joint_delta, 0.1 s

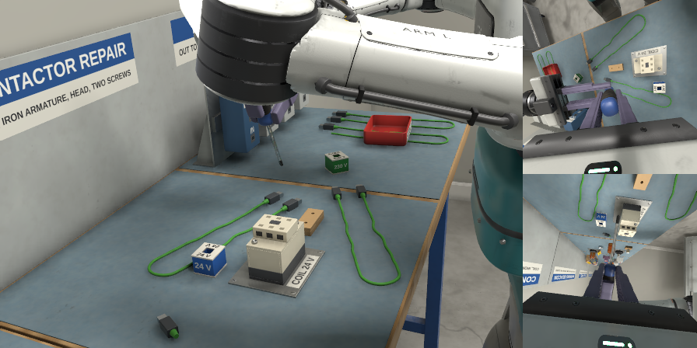R joints 99 65 -101 116 -38 34 123, 446 -65 222, 17 89 -42, -98 19 0, 26. L joints 104 18 -82 83 -65 83 -123, 451 -47 246, -8 -41 -91, 17 89 -42, 29. Torso joints 387. Base. Camera 218 734 478, 27 -88 -40, -96 -26 -7

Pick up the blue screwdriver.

R500500500500500500500529 L500500500500500500500471
